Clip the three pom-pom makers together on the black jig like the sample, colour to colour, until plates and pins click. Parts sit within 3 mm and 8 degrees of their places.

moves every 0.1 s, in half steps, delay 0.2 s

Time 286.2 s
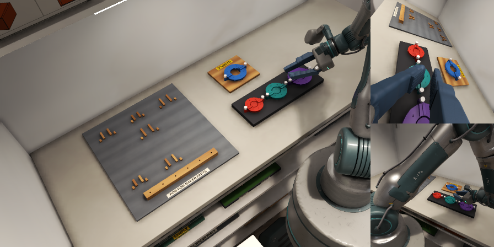C552 R567737489413549493480477595016e609629442

R560442438500500500540
R562454439499500502539
R557470442498498501500
R551488448
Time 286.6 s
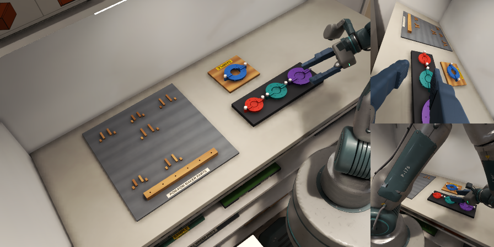C552 R580724477413549494480477595061e613619428

R537502461500498500500
R522508475
R510508488
hold
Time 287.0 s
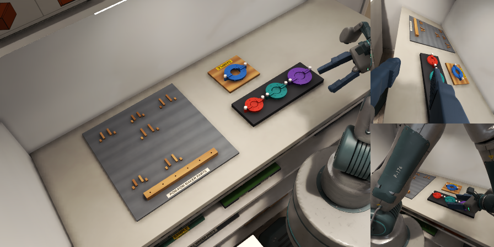C552 R589723467413548494480477595063e617616421

R499500496
hold
hold
hold
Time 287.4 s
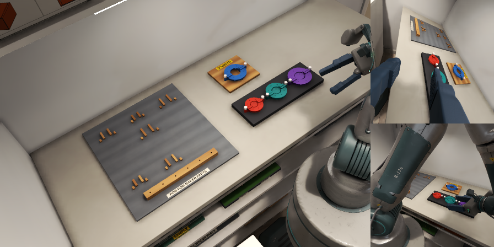C552 R590724467413548493480477595063e618617421

hold
hold
hold
hold
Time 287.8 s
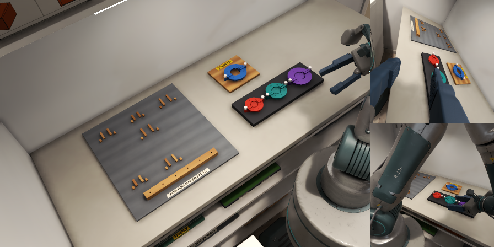C552 R590724467413548493480477595063e618617421

hold
hold
hold
hold
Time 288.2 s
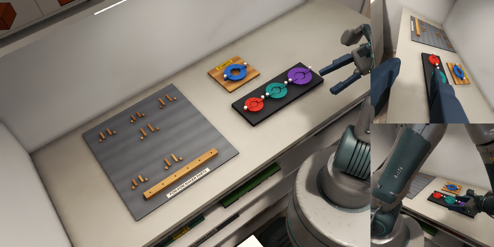C552 R590724467413548493480477595063e618617421

done
